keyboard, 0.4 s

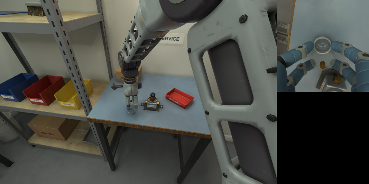R -38 448 469, 0 100 0, -17 0 99, 28, tips 19 -22 146, 18 21 146, -18 21 145, -18 -21 146. Camera 505, 0 61 79, 100 0 0

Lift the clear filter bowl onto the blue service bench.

> z10 thumb 0 -7 0 index 0 8 0 middle 0 8 0 ring 0 -8 0
